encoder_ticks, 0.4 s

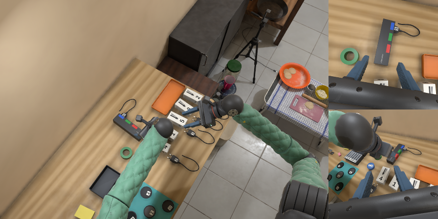R joints -20 37 36 137 -108 72 -20, 529 -477 247, 73 41 -56, 50 -86 3, 49. L joints 74 -9 -96 83 -138 80 85, 704 -404 113, 52 -12 -84, -23 -97 0, 66. Torso joints 749. Camera 428 88 1411, 16 -43 -89, -91 -42 5
1819,2466,2460,3606,822,2869,1821,49,2894,1948,954,2988,481,2956,3010,66,749

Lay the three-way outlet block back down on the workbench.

1819,2466,2460,3605,822,2869,1821,49,2898,1949,957,2992,485,2961,3010,66,749
